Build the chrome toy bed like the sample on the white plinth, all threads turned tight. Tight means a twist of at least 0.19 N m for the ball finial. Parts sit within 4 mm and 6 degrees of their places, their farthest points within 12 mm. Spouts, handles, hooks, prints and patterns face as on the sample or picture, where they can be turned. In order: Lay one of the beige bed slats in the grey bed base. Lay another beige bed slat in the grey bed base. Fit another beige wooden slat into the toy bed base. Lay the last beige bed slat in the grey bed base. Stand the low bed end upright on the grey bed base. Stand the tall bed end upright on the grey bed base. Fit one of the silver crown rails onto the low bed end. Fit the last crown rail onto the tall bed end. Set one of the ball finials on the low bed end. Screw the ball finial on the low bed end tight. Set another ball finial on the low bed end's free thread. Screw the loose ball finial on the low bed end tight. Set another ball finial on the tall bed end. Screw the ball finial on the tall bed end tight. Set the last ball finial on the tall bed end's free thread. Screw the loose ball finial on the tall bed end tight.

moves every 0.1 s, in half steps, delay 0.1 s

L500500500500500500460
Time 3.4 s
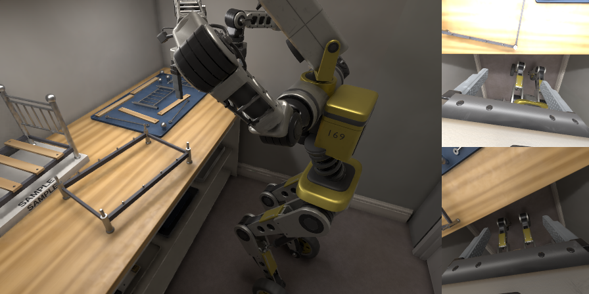C538 R511603496500600500558500581110e571558535 L478583425500600500559500581110e492536355

R496510514500502500500 L500514486500500500460
R491524535500508500500 L499536466500498500460
R486542557498524500500 L496560443500496500460
R480556572498544500460 L496578425500492500462
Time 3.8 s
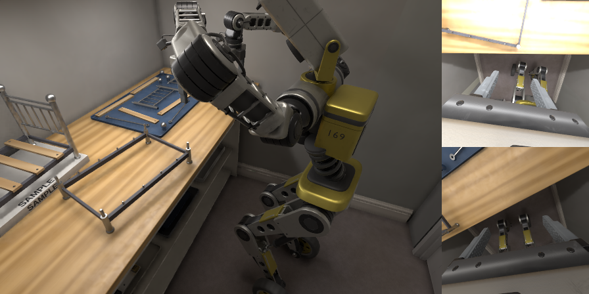C538 R509608503500600499565500576110e573562537 L477591418500600500557500582039e491542347

R479564578498558498460 L497590417500488500500
R479566578498564498460 L497596415500484500500
R481560566498558500469 L498588425498482500500
R483552550500546500500 L500572441498484500500
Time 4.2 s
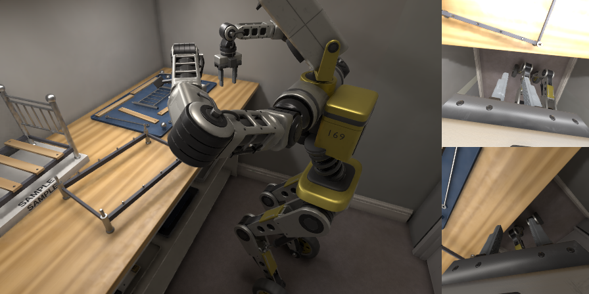C538 R505622520501600497591500540039e574569541 L476611400500600501548499588030e489566330

R487546541500540498500e496512501 L502560452498486500500
R490544533500538498500 L502556456498488500500
R491540525502532500500 L501552462498488500500e504640501
R493538519502528500500 L503546466498488500500e523592495
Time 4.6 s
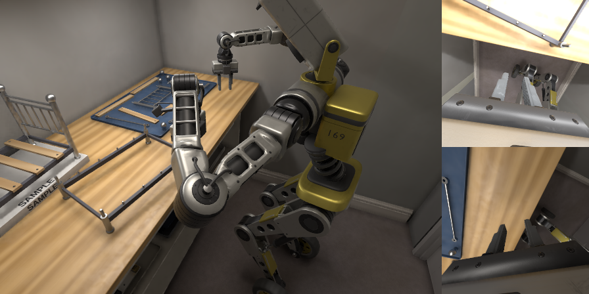C538 R503631527501600497599499513039e573572541 L477623391500600501540499592030e489598326

R496536518500526500500 L503542466498490500500e539554481
R494536515500524500500 L503542466500490500500e545540482
R494538515500526500500 L503556462500486500500e559548478
R494542515502528500500 L507584450498480502500e589554470
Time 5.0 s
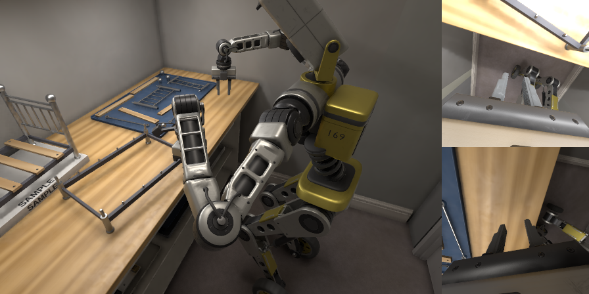C538 R501640531501600497600499493039e572576542 L477634384500600501531499595030e499610322

R496536514502524500500 L512604439498474500500e614542465
R499518506500512500500 L514610437500472500500e623534472
L518612442500472502500
L521616450498472500500
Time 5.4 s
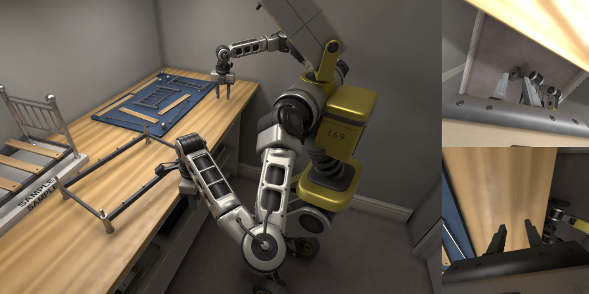C538 R501644533501600498598499482039e572578542 L480658371500600501511499599030e525619316

L524618457498470500500
L526618459500470502500e590538522
L531618466500474502500e586548534
L534620474500480500500e566536531
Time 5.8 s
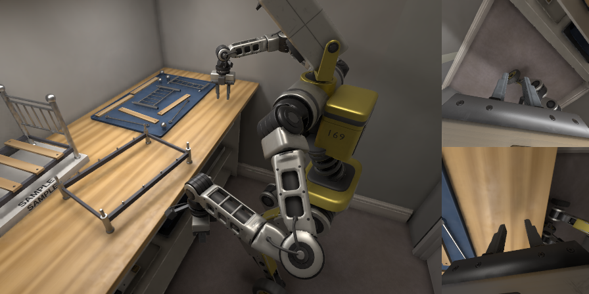C538 R501644533501600498598499482039e572578542 L486684362500600500489500599030e545627320

L535620480500488500500e549522525
L538620485e537520523
L540620489e524516517
L542618491
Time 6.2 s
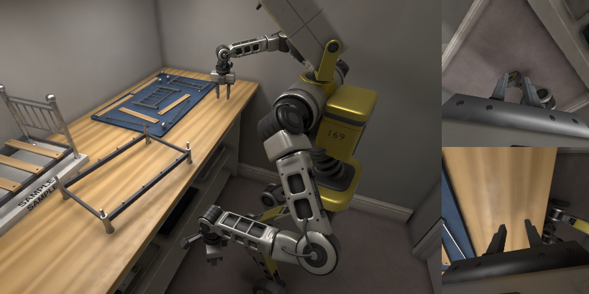C538 R501644533501600498598499482039e572578542 L494711358500600500484500599030e553631325

L543618494
L545618498e515538536
L546616500e514542544
L548616502e508544545
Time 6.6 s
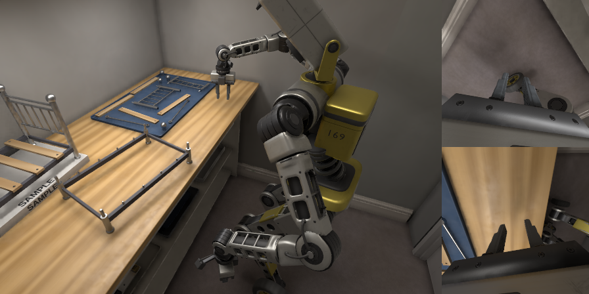C538 R501644533501600497598499482039e572578542 L504737357500600500484500599030e556639332

L548616502e500544548
L548614502
L544602502e475538539
L534580501e470530528
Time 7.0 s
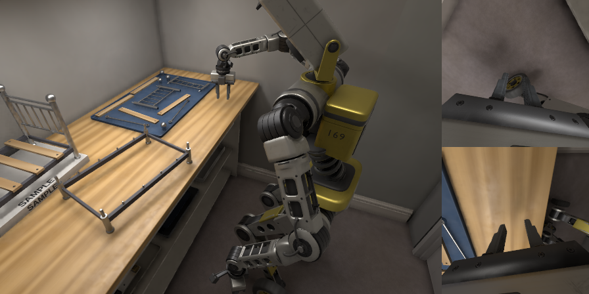C538 R501644533501600498598499482039e572578542 L514762358500600500484500599030e553648342

L522550499
L512520500
L504504499
hold
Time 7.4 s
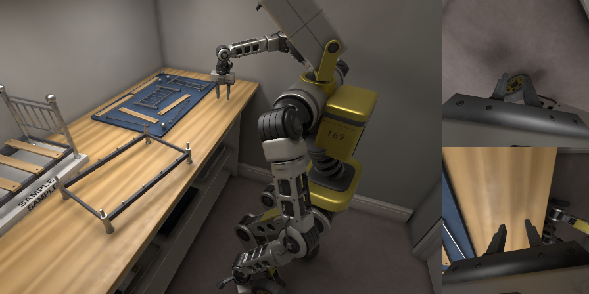C538 R501644533501600498598499482039e572578542 L517769358500600500484500599030e551651345

hold
R500498500 L498496500
R500488500e500488500 L498488500e500488500
R500474500e500474500 L500476498e498474502
R500462500e500462500 L500464500e498462502
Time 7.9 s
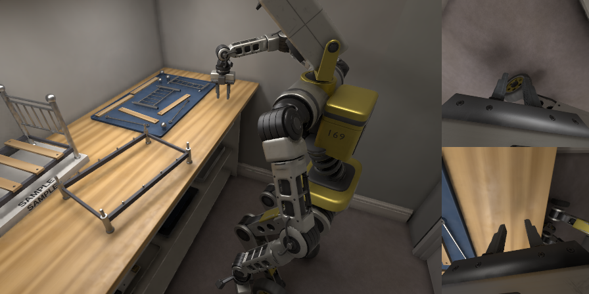C538 R501642533501600498598499482039e572575542 L517767358500600500484500599030e551648345

R500456500e500456500 L500454500e502456498
R500448500e500454500 L500446500e507452493
R500450498e500456500 L500450500e505454495
R500456500e500458500 L500456500e500458498
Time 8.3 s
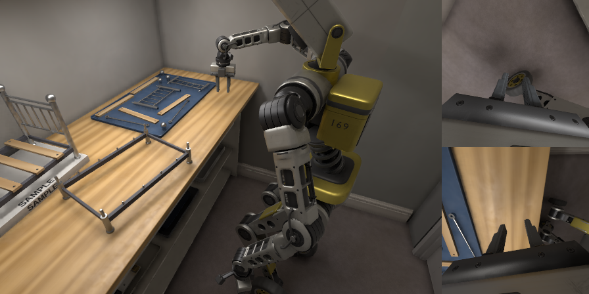C538 R501632533501600498598499482039e572565542 L517756358500600500484500599030e552638344

R500460500e500458500 L500460500e500460502
R500460500e500458500 L500462500e500460502
R500460500e500460500 L500462500e498462502
R500460500e500460500 L500460500e500460500
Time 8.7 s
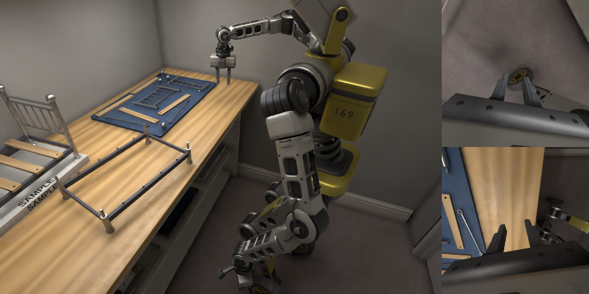C538 R501623532501600498598499482039e572556542 L517747358500600500484500599030e551629344

R500462500e500460500 L500460500e498460500
R500462500e500460500 L500460500e498460500
R500462500e500460500 L500460500e500460502
R500464500e500460500 L500464500e497462504
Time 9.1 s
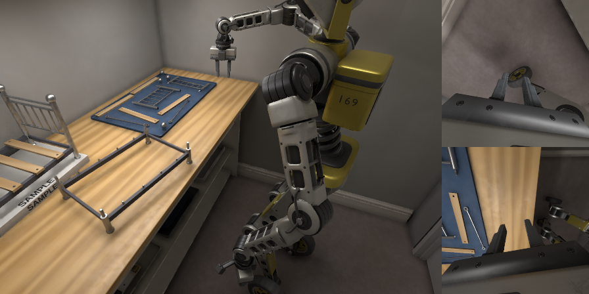C538 R501614533501600498598499482039e572547542 L517738358500600500484500599030e551620344

R500472500e498466500 L502474500e493468509
R500486500e498480500 L500486500e493482507
Re500494500
R500500500
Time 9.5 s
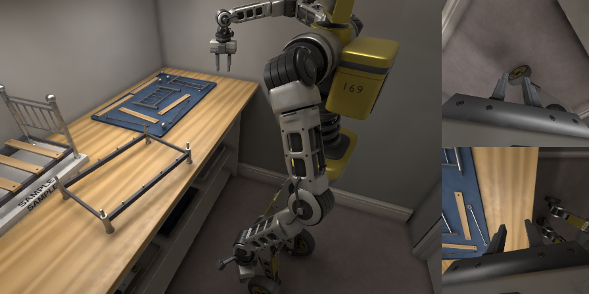C538 R501609533501600498598499482039e572542542 L517734358500600500484500599030e550616346

L500498500
hold
hold
B500500506
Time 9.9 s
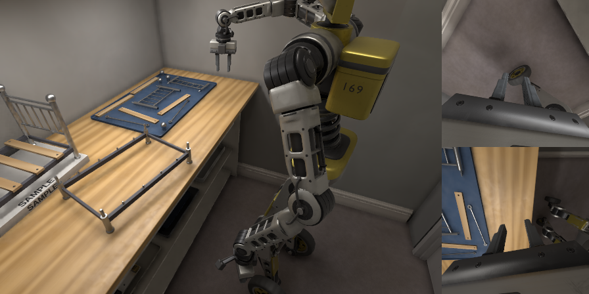C538 R501609532501600498598499482039e572542542 L517733358500600500484500599030e551616345

B500500521
R498500498 B500500538
B500500551
L502500498 B500500556
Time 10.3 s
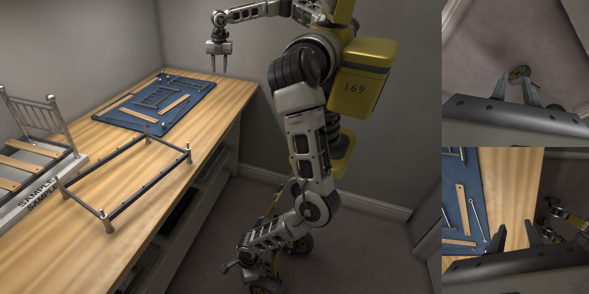C538 R492609526501600498600499490039e559542540 L522733353500600500476500597030e558616343

B500500553
L500500500 B500500540
B500500521
B504500505
